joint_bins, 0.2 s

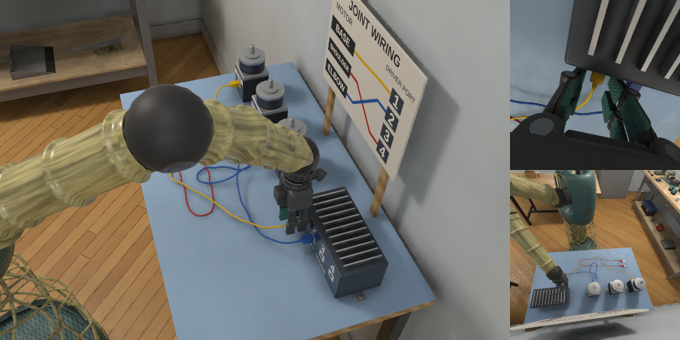R joints 140 38 3 102 -48 -43 39, 705 -479 66, 1 0 -100, -41 -91 0, 34. Torso joints 642. Camera 104 -985 1113, 46 49 -74, 74 -67 1

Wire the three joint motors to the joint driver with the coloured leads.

130 127 128 129 129 127 129 77 128
